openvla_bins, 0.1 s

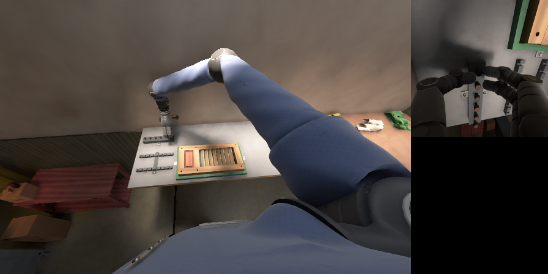R -263 -16 1019, 2 78 62, 8 62 -78, 13, tips 0 -18 158, 15 17 160, -15 17 160. Base. Head -15 50. Camera 839, 0 -63 -77

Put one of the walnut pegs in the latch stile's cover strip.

128 130 131 128 128 128 22 128 128 128 128 128 128 128 128 128 128 128 128 128 128
